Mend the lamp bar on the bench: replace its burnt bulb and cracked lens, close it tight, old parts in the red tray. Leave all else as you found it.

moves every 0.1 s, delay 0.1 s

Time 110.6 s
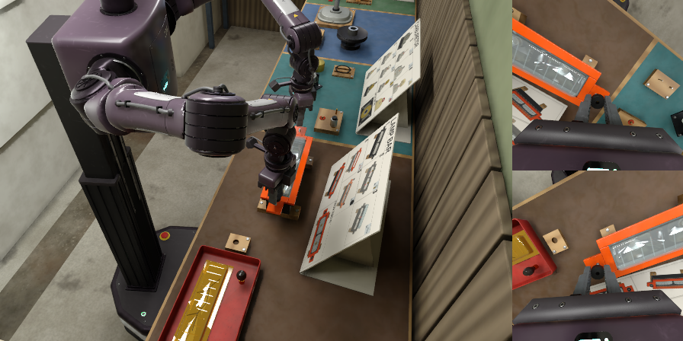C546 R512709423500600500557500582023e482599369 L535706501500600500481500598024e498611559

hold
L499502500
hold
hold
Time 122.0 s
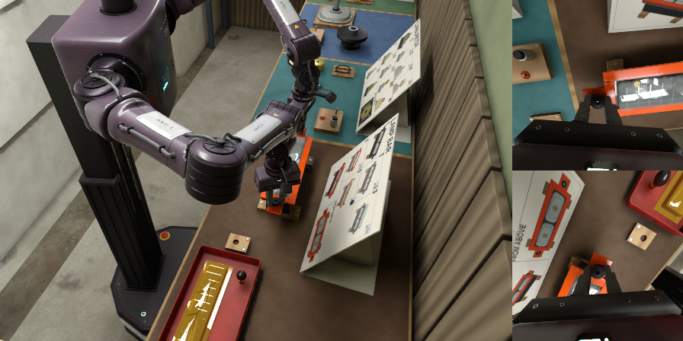C546 R512713423500600500401500485024e480618363 L536713501500600500442500419024e500605553

R499501500500558500500 L499500500499558500500
R499501500500559500500e500502500 L499500500499558500500e500496498
R499501500500558500500e502497502 L499500500500558500500e500500500
R499501500500558500500 L499500500500558500500
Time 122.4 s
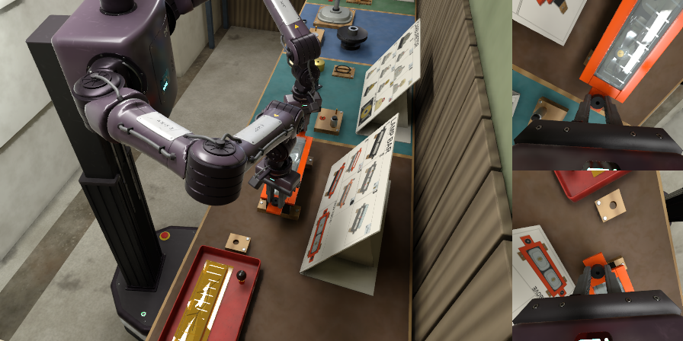C546 R512713423500600500427500568024e480618363 L536713501500600500400500495024e500604553

R499501500500558500500e500507499 L499500500500558500500
R499501500500558500500 L499500500500558500500
R499501500500545500500 L499500500500544500500
R499501500500521500500 L499500500500521500500
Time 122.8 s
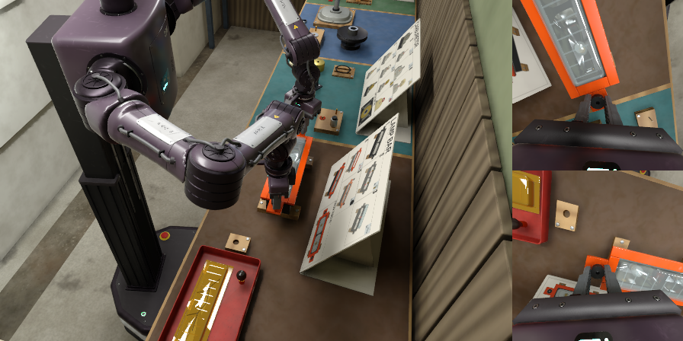C546 R512713423500600500505500600024e480620362 L536713501500600500431500573024e500601550

hold
hold
R499501500500500500510 L499500500500500500510
R499501500500500500508 L499500500500500500508
hold
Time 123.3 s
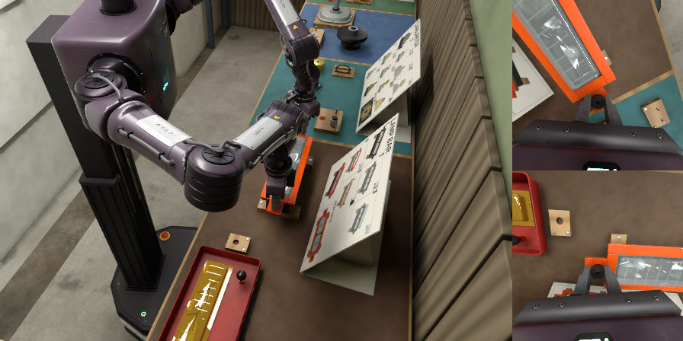C546 R512713423500600500515500599024e479621362 L536713501500600500439500580024e500600549

hold
hold
hold
R499501501500496500500 L498501500500496500500
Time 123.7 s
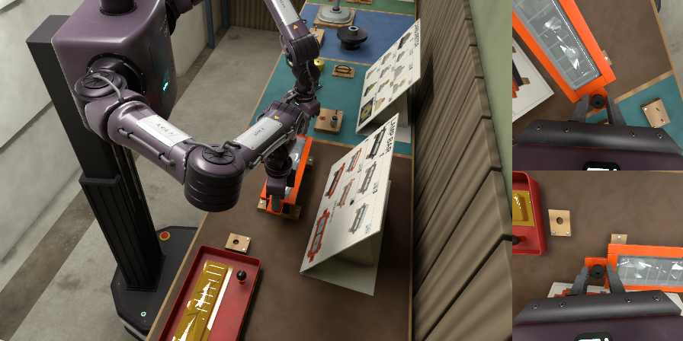C546 R512713423500600500515500599032e480621362 L536713501500600500439500579032e500600549

R499501501500475500500e503494503 L499501500500475500500
R499500500500453500500 L499501500500453500500
R499499500500444499500 L499501501500444500500
R499500500500442499500e502489503 L499500501500442500500
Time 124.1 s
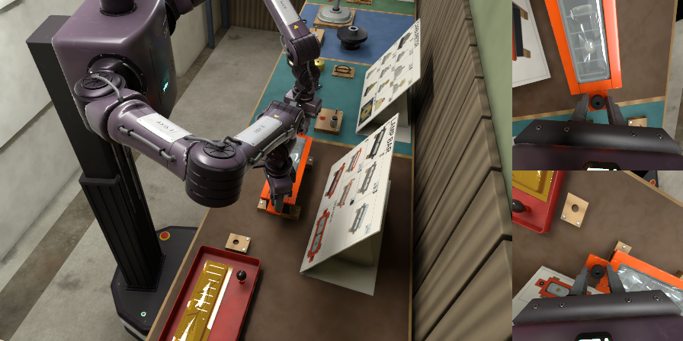C546 R512713423500600500467500594032e480619363 L536713501500600500409500542032e500603551

R499501499500442500500 L499500500501442500500
R499501500500442500500 L499501500501442500500
R499501500500442500500e502491503 L499502500500442500500
R499500501500442500500 L499501500500442500500
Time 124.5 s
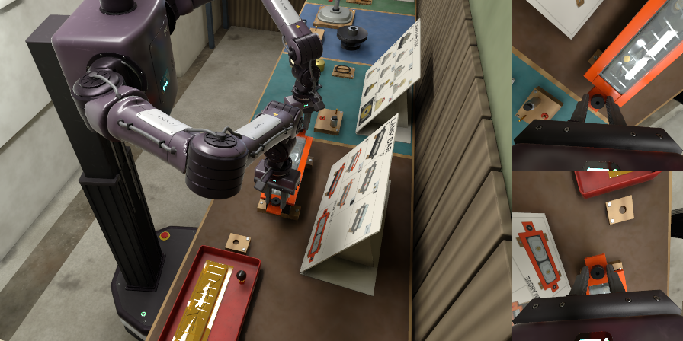C546 R512713423500600500406500533032e481615363 L536713501500600500411500455032e500609555

R498500500499442500500 L499500500500442500500
R499500500500442499500e502488505 L499500500500442500500
R499501500500442500500 L499501500501442500500e500509501
R499501500500442500500 L499501500501442500500
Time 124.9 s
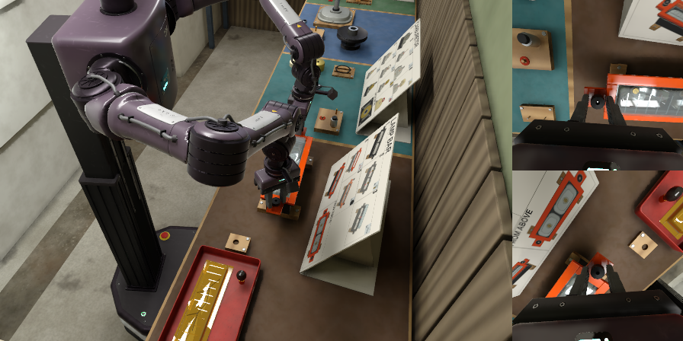C546 R512713423500600500415500447032e482610365 L536713501500600499480499402032e499615558

R500500500500442500500 L499500499500442500500
R499500500500443500500e502488506 L498501500500443500500e499501500
R499501500500442500500 L499501500501443500500
R499500500500442500500 L499500500501442500500e501498498
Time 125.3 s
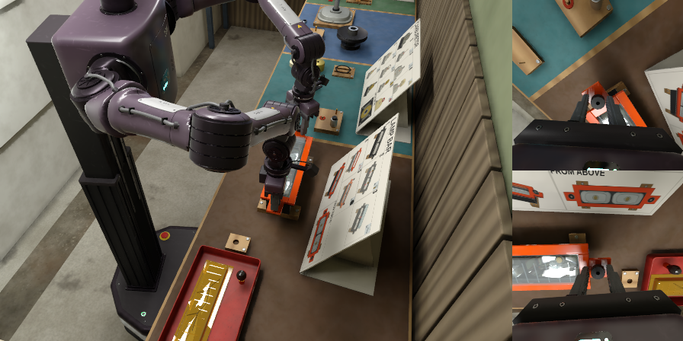C546 R512713423500600500489500401032e483605368 L536713501500600500563500423032e499618558

R499500500500443500500e500497501 L499501500500442500500e501499499
R499500500501442500500e500502500 L499500499500442500500e501497498
R499501499500442500500e500501499 L499500500500442500500
R499501500500442500500e500501500 L499500500500442500500e501500499
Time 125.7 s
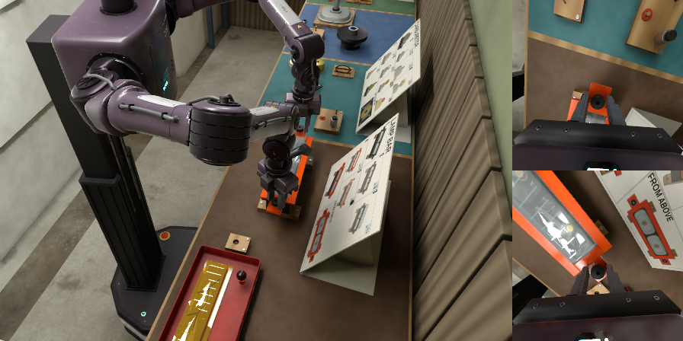C546 R512713423500600500570500429032e483603369 L536713501500600500600500501032e499617558

R499501501500442500500e500501500 L499501501500442500500e501499498
R499500500500442500500 L499500500500442500500e500500499
R499500500500442500500e500499500 L499500500500442500500e501500498
R499501500500446500500 L499501500500446501500
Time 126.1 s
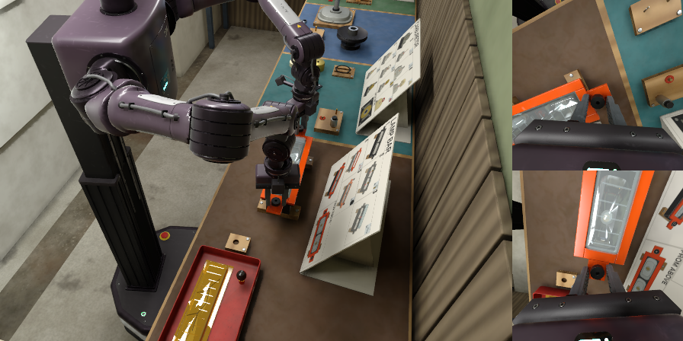C546 R512713423500600500599500511032e483602369 L536713501500600500561500579032e499617558

R499501499500467500500 L499501500500467500500
R499500500500489500500 L499501500500489500500
hold
hold
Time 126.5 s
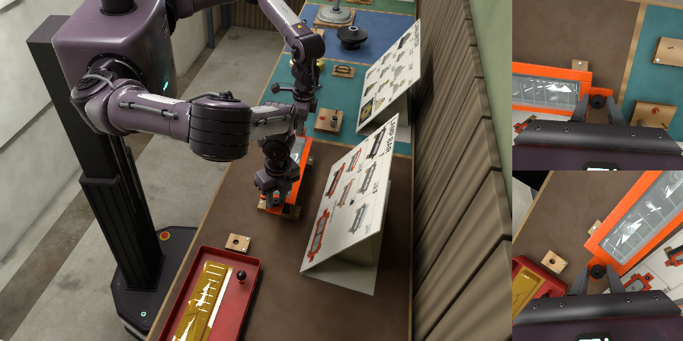C546 R512713423500600500587500549032e483602370 L536713501500600500525501597032e498619559

R499501500500500500487 L499500500500500500487
hold
hold
hold
hold
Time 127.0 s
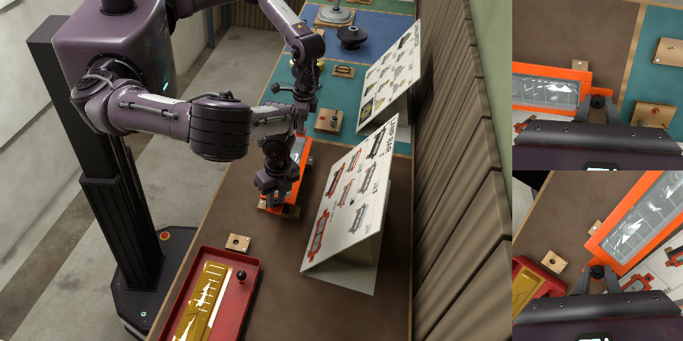C546 R512713423500600500587500549025e483602370 L536713501500600500525501597025e499619559

hold
R499501500500504500493 L499501500500504500493
R499501500500525500504 L499501500500525500504e502492497
R499501500500547500500 L499501500500547500500
R499501500500556500500 L499501500500556499500
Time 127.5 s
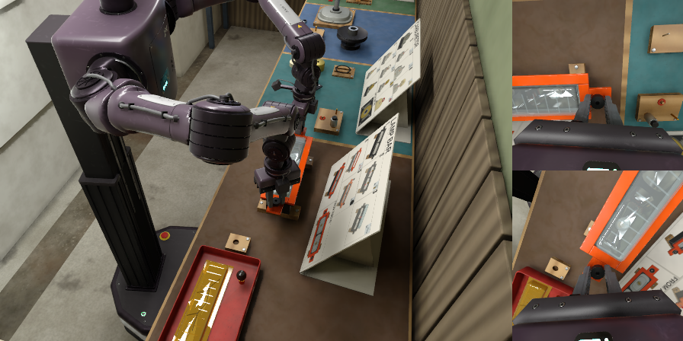C546 R512713423500600500597500524025e483603369 L536713501500600500550500587025e499617558

R499501500500558500500 L499501500500558499500
R499501500500558500500 L499501500500558500500e502487494
R499501500500558500500 L499501500500558500500
R499501500500558500500 L499501500500558500500
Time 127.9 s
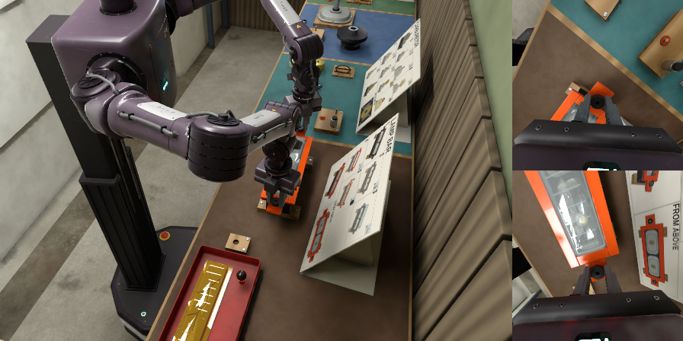C546 R512713423500600500580500440025e482609366 L536713501500600500599500516025e499612556

R499501500500558500500e499509497 L499501500499558500500e501487494
R499501500500558500500 L499501500499558500500
R499501500500558500500 L499501500500558499500
R499501500500558500500 L499501500500558499500e501495496
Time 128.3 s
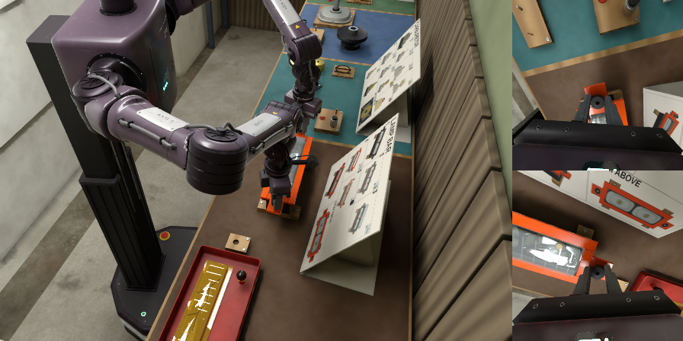C546 R512713423500600500503500400025e481614364 L536713501499600500574500433025e500607554

R499501500500558500500 L499501500499558500500
R499501500500558500500 L499501500499558500500e500499500
R499501501500558500500e500504500 L499501500499558500500e500501501
R499501501500558500500e502497502 L499501500499558500500e500501501
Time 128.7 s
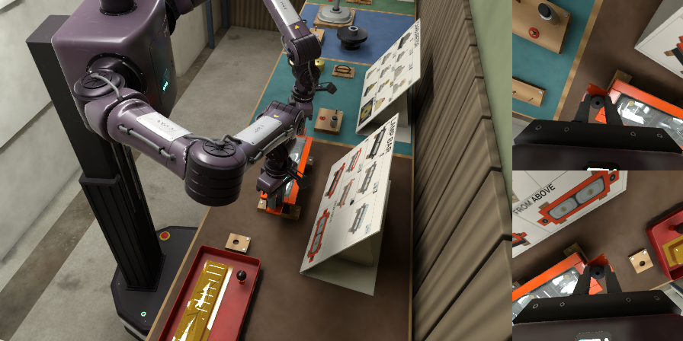C546 R512713423500600500424500435025e480618362 L536713501500600500494500400025e500605552

R499501501500558500500 L499501500499558500500e500502501
R499501501500558500500e501501501 L499501500499558500500e500500500
R499501501500558500500e501497502 L499501500499558500500e500501500
R499501501500558500500 L499501500499558500500e500501500
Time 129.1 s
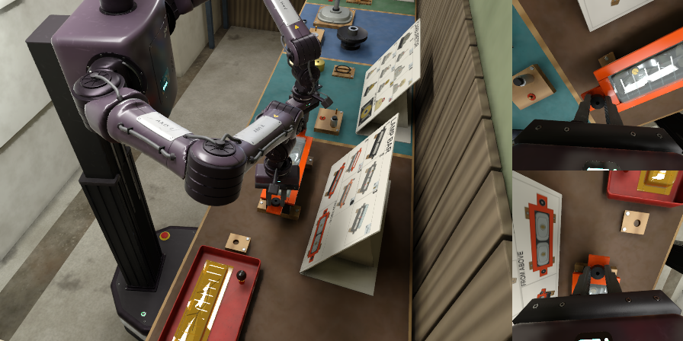C546 R512713423500600500402500519025e480618363 L536713501500600500418500442025e500605552

R499501501500558500500e501501501 L499501500499558500500e500502501
R499501501500558500500e501498501 L499501500499558500500e500502501
R499501501500558500500 L499501500499558500500e500500500
R499501501500558500500 L499501500500558500500
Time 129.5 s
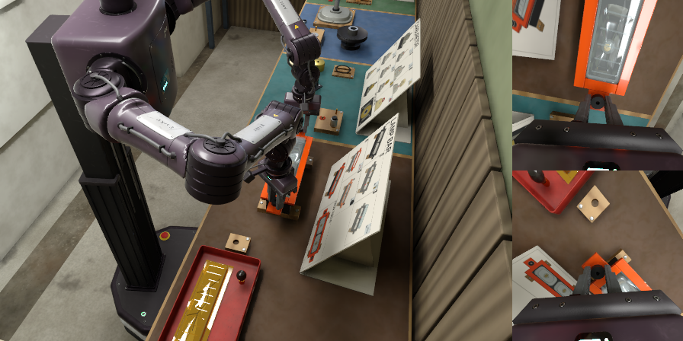C546 R512713423500600500453500588025e480618363 L536713501500600500404500528025e500605553

R499501500500554500500 L499501500500554500500
R499501500500533500500 L499501500500533500500
R500501500500511500500 L499501500500511500500
hold
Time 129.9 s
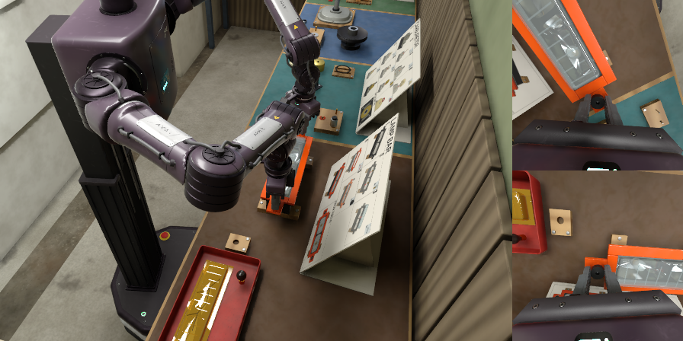C546 R512713423500600500514500599025e480621362 L536713501500600500438500579025e500602551

hold
R499501500500500500510 L499501500500500500510
R499501500500500500507 L499501500500500500508
hold
hold
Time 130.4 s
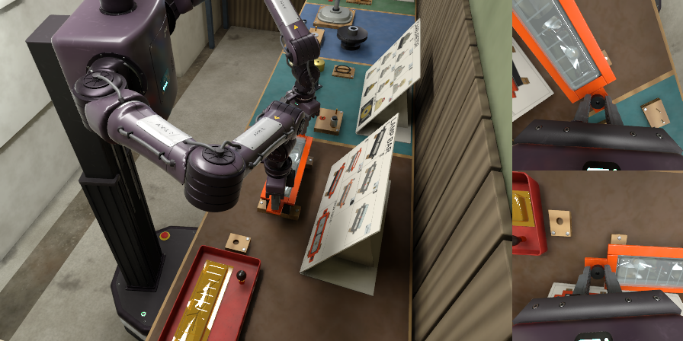C546 R512713423500600500515500599025e480622362 L536714501500600500439500579032e500602551

L499500500
hold
R499500500500496500500e501496501 L499500500500496500500
R499500501500475500500e503493503 L499500500500475500500
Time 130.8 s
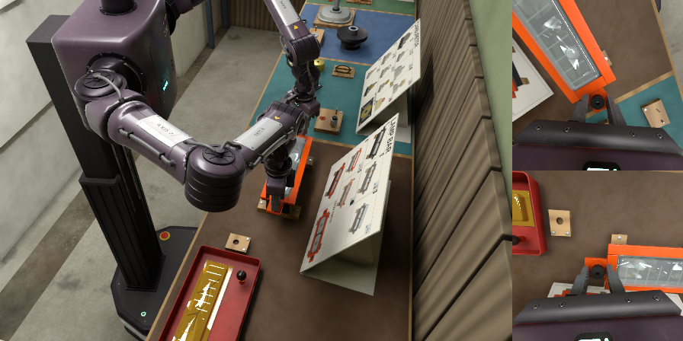C546 R512714423500600500515500599032e480622362 L536714501500600500439500579033e500602551

R499500501500453500500 L499501500500453500500
R499501500500444500500 L499501501500444500500
R500500500500443499500e502489503 L500500501500443500500
R499501500500442500500 L499501500500442500500
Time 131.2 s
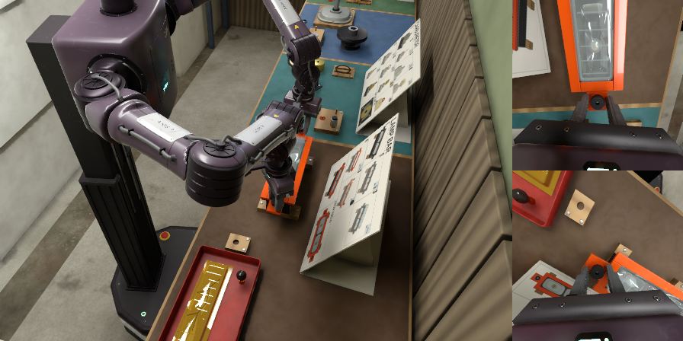C546 R512713423500600500456500590032e480619363 L536713501500600500405500531033e500606554

R499500500500442500500 L498501500501442500500
R499501499500442500500e502491504 L498501500501442500500
R499500500500442500500 L499500500500442500500e499510504
R499500500500442500500 L500500500500442500500
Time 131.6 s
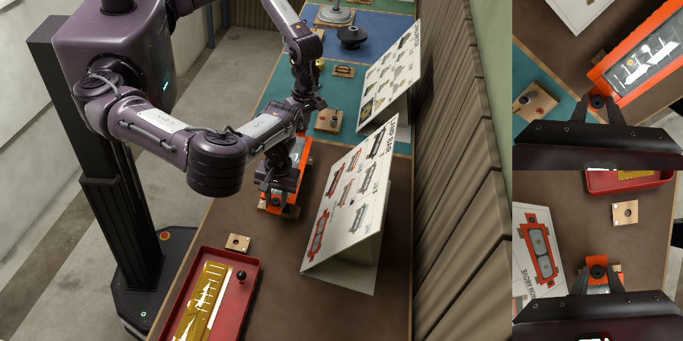C546 R512714423500600500403500522032e481614364 L535714501500600500416500445033e499612556

R499501500500442500500 L499501500500442500500
R499501500500442500500e502490504 L499501500500442500500
R499500500500442500500 L499500500501442500500e500506500
R499500500500442499500e502486506 L499501500501442500500e501499498
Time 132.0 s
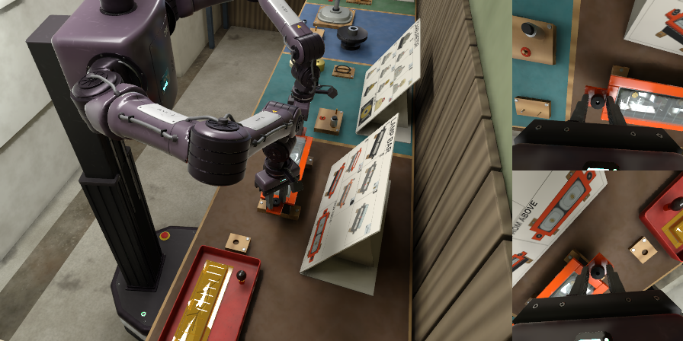C546 R512714423500600500422500438032e482609366 L536713501500600499491499400033e499617558

R499501500500442500500 L499501499500443500500
R499501500500442500500 L499500499500443500500e500501500
R499501500500442500500 L499501501501442500500e502499500
R499500500500442500500e501496503 L499500500501442500500e502497498
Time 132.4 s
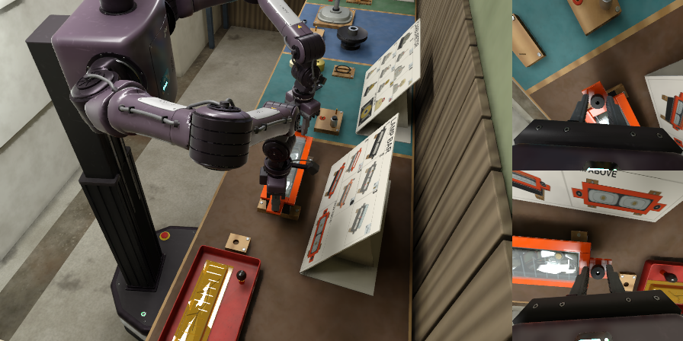C546 R512714423500600500500500400032e483604369 L536714501500600500572500430033e499618558

R499500500500442500500e500501499 L498501500500442500500e500499499
R499501499500443500500e499503497 L499501499500442500500e501501500
R499501500500442500500 L499500500500442500500e500500500
R499501500500442500500e500501500 L499500500500442500500
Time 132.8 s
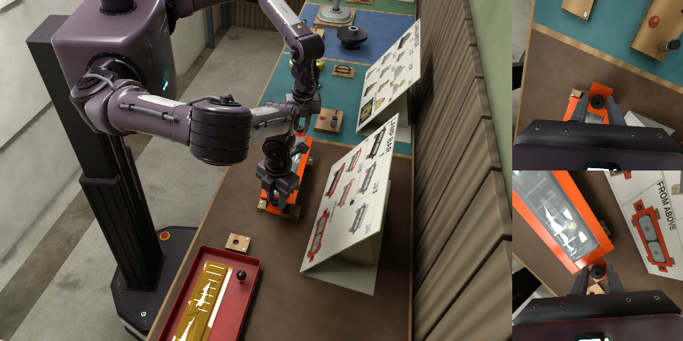C546 R512713423500600500578500437032e483603369 L536714501500600500599500513033e499617558

R499500500500442500500e499504497 L499500500500442500500e501500499
R499500500500442500500e500501499 L499501500500442500500
R499500500500446500500e501499502 L499500500500446500500e501497498
R499501500500467500500 L499501501500467501500
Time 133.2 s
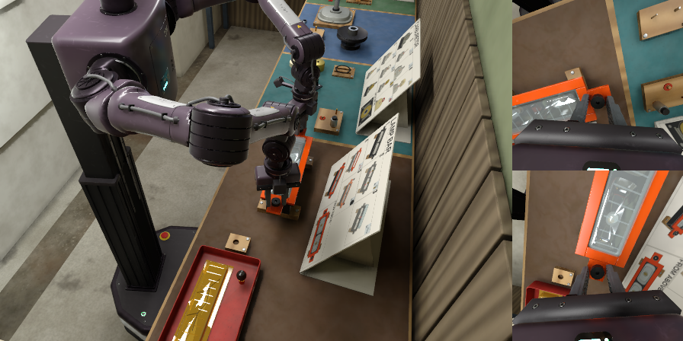C546 R512713423500600500598500522032e483603369 L536713501500600500552500585033e499618559

R499501500500489500500 L499500500500489500500
hold
hold
R499500500500501500487 L499501500500500500486
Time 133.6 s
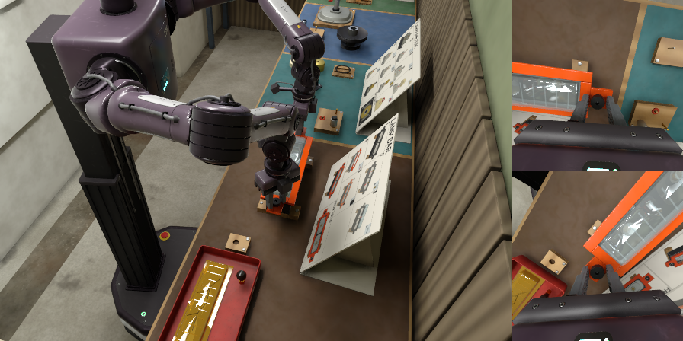C546 R512713423500600500587500550032e483603369 L535713501500600500525500597033e499617558

hold
R499501500500500500500
hold
L499500500
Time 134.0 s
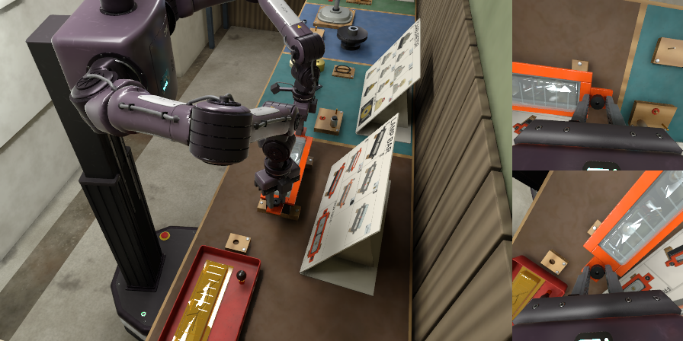C546 R512713423500600500587500549025e483603369 L536714501500600500524500597026e499617558

hold
R499501500500504500500 L499500500500505500500
R499501500500525500493 L499500500500525500493e502492495
R499501500500547500504 L499500500500547500504
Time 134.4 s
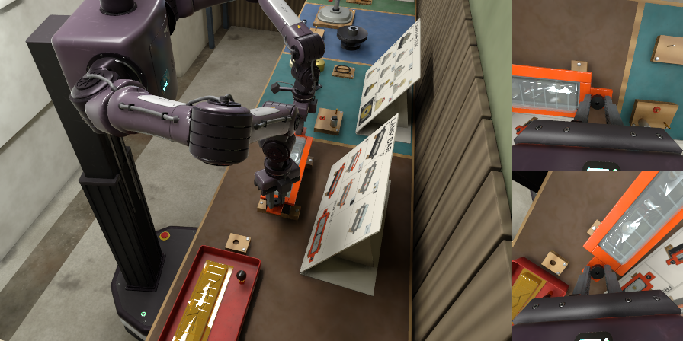C546 R512713423500600500591500542025e483603369 L536714501500600500533500595025e499617558

R499501500500556500500 L499500500500556500500
R499501500500558500500e498511495 L499500500500558500500e502489495
R499501500500558500500 L499500500500558500500
R499501500500558500500 L499500500499558500500e501486494
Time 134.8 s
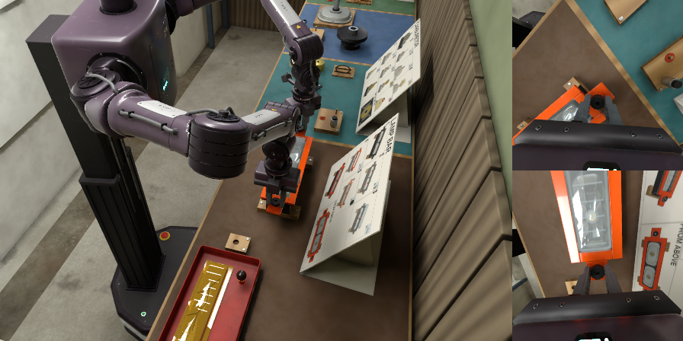C546 R512713423500600500591500459025e482608366 L536714501500600500593500537025e499612556

R499501500500558500500 L499500500499558500500
R499501500500558500500 L499500500500558500500
R499501500500558500500e499507498 L499500500500558500500
R499501500500558500500 L499500500500558500500e501494496
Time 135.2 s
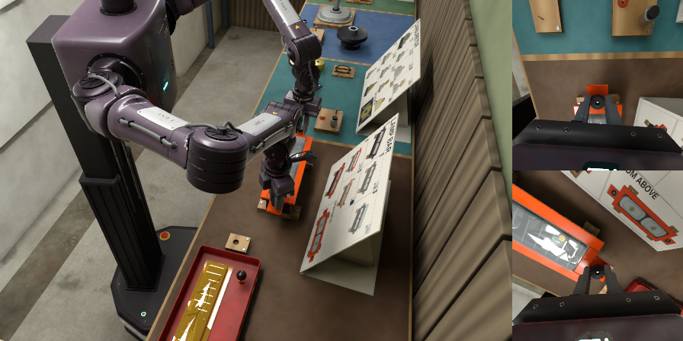C546 R512714423500600500525500403025e481613364 L536714501500600500587500451025e500607554

R499501500500557500500 L499500500500558500500e501499498
R499501500500558500500 L499500500499558500500e500499500
R499501500500558500500 L499500500499558500500e500500500
R499501500500558500500 L499500500499558500500e500500500
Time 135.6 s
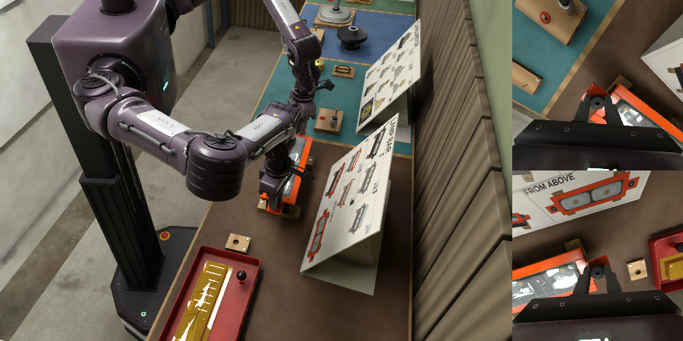C546 R512714423500600500440500420025e481616363 L536714501500600500516500401025e500605553

R499501500500558500500e501502501 L499500500499558500500e500502501
R499501500500558500500 L499500500499558500500e500501501
R499501500500558500500e500503500 L499500500499558500500e500500500
R499501500500558500500e501498502 L499500500499558500500e499502503
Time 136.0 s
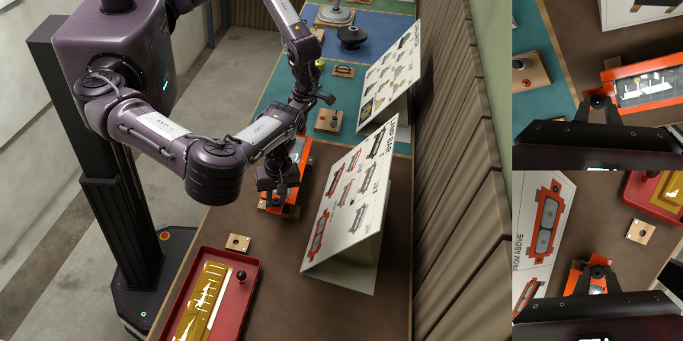C546 R512714423500600500400500497025e480618363 L536714501500600500433500426025e500605552

R499501500500558500500 L499500500499558500500
R499501500500558500500e500503500 L499500500499558500500e500498499
R499501500500558500500e502497502 L499500500500558500500e500500500
R499501500500558500500 L499500501500558500500e500502501
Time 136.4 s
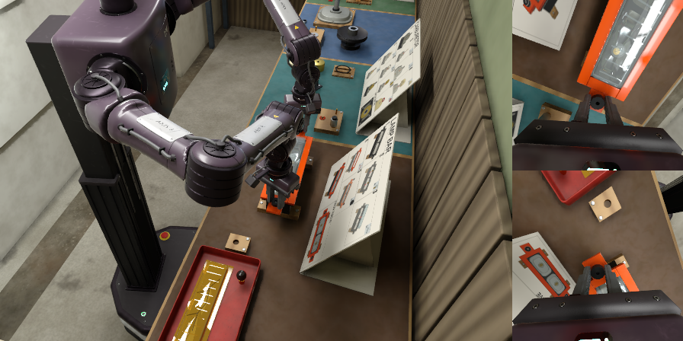C546 R512714423500600500435500576025e480619363 L536714501500600500400500506025e500605552

R499501500500558500500 L499500501499558500500
R499501500500554500500e500507500 L499500500499554500500
R499501500500533500500 L499500500500533500500
R499501500500512500500
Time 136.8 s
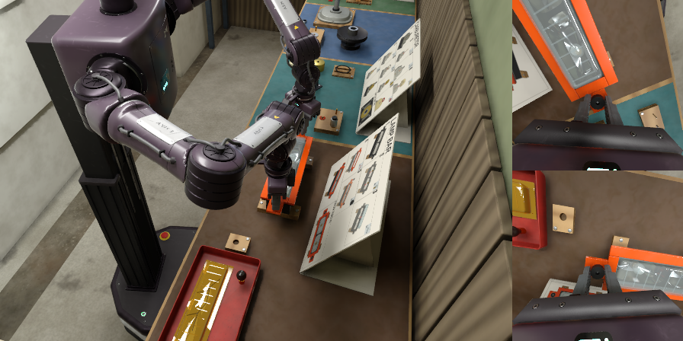C546 R512714423500600500510500599025e480620362 L536714501500600500436500577025e500603552

hold
hold
R499501500500499500510 L499500501500500500510
R499501500500499500507 L499500501500500500507
hold
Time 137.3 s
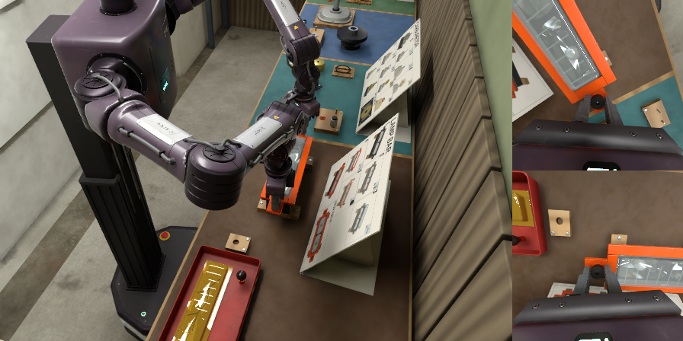C546 R512714423500600500515500599025e480621362 L536714501500600500439500579025e500602551

hold
hold
hold
R499500501500496500500 L499501499500497500500
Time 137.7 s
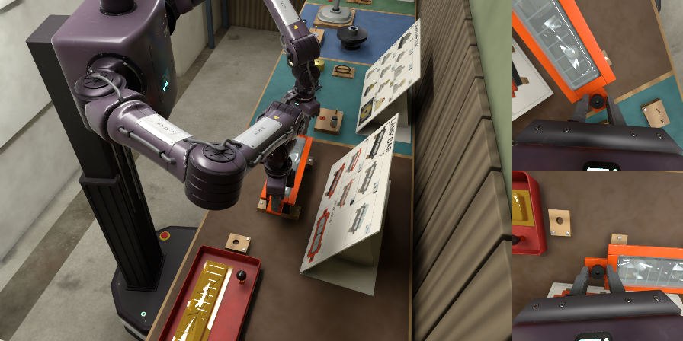C546 R512714423500600500515500599032e480621362 L536714501500600500439500579032e500602551

R499500501500477500500 L499501499500477500500
R499501500500456500500 L499501500500456500500
R499501500500447500500e502491502 L499501501501447500500
R499500500500445500500 L499500500501445500500
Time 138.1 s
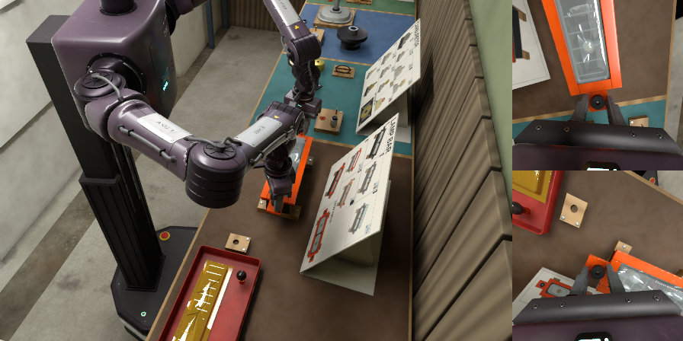C546 R512714423500600500469500595032e480620363 L536714501500600500410500544032e500605553

R499500500500445500500 L499500500500445500500
R499501500500446500500e502491503 L499501500500445500500
R499500500500446500500 L498501500500445500500
R499500500500445500500e502489504 L499500500501445500500e500509504
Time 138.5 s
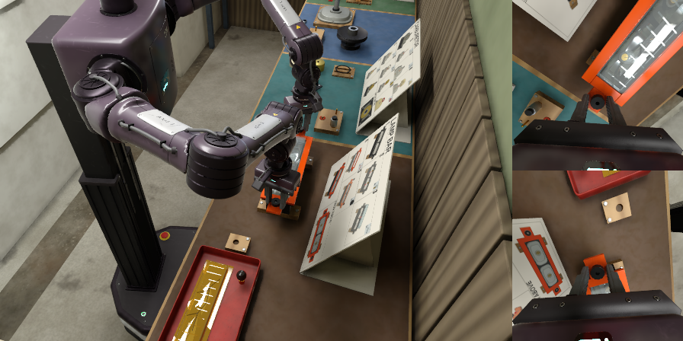C546 R512714423500600500409500540032e481616364 L536714501500600499408499462032e499611556

R499500500500445500500 L499500500501446500500
R499501500500445500500 L499501500500446500500
R499501500500445500500e502489504 L499501500500445500500
R499500501500445499500 L499500500501445500500
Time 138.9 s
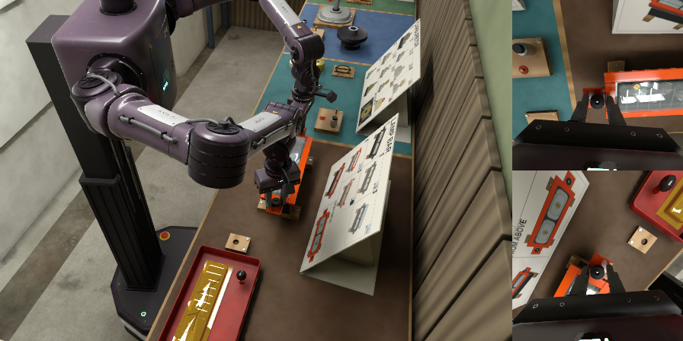C546 R512714423500600500409499458032e482611365 L536714501500600499468499405032e499616558

R499500500500445500500 L499501500501446500500e501500498
R499501499500446500500 L499501500500446500500
R500500500500446500500e502488506 L499500499500445499500e499500500
R498501500500445500500 L498501500501445500500e501499498
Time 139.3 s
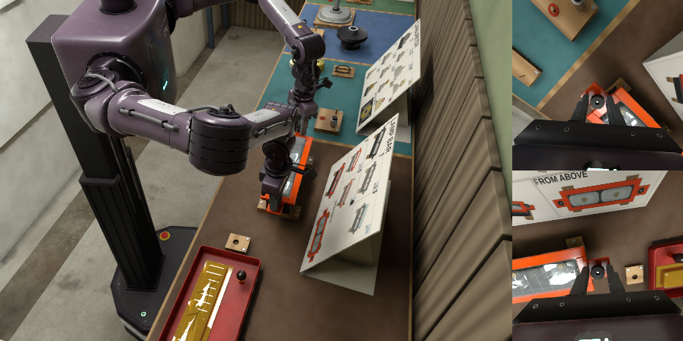C546 R512714423500600500471500404032e483606367 L536714501500600500549500413032e499618558

R499500500500445500500e500494502 L500500500500446500500e502500498
R499500500500446500500 L499501500500445500500e500498499
R499501500500446500500e501499502 L499500500500445500500
R499501500500445500500e500503498 L499500500500446500500e500499498
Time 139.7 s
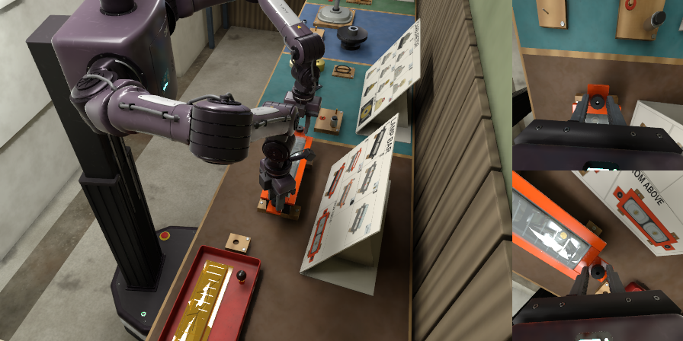C546 R512714423500600500553500415032e483603369 L536714501500600500598500479032e499617558

R499501500500445500500 L499501500500445500500
R499501500500446500500e500501500 L499501500500445500500e501503499
R499500500500446500500e499504497 L498501501500445501500e501498498
R499500500500449500500e500502499 L499499499500450500500
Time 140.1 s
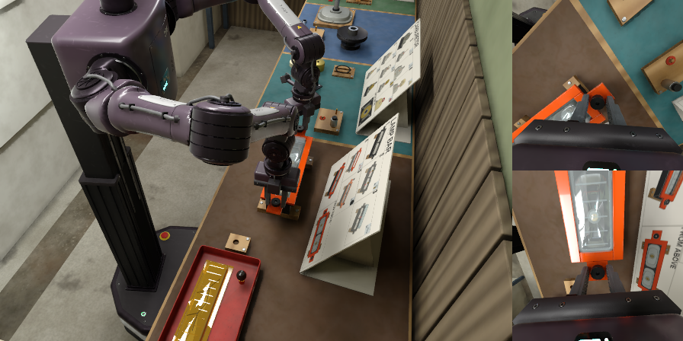C546 R512714423500600500599500483032e483603369 L536714501500600500580500560032e499618559

R499501500500468500500 L499500499500469500500
hold
R500500500500499500500 L499501501500499500500
hold
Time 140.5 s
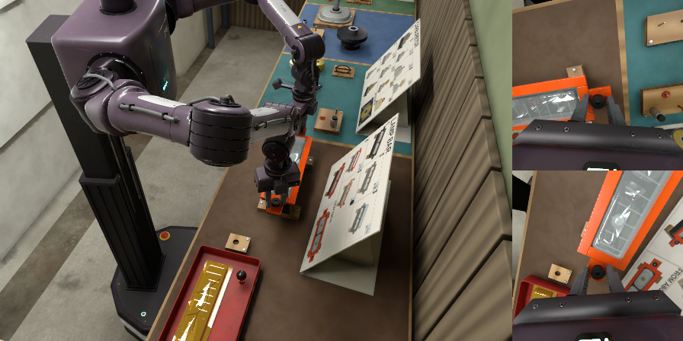C546 R512714423500600500598500522032e483603369 L536714501500600499552500585032e498619559

R499501500500500500483 L499500500500500500483
hold
hold
hold
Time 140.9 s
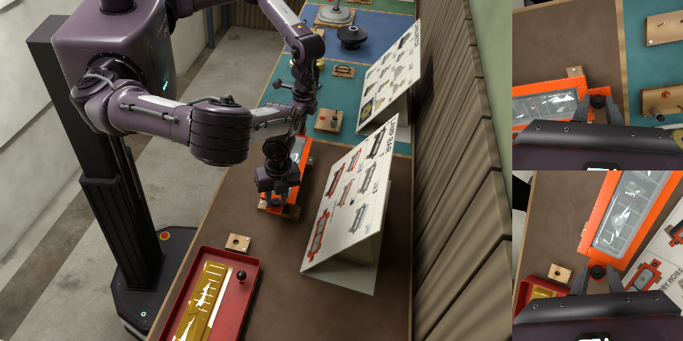C546 R512714423500600500598500522032e483603369 L536714501500600500552500585024e498619559

hold
hold
R499500500500504500500 L499501500500504500500
R499500500500524500500 L499501500500524500500
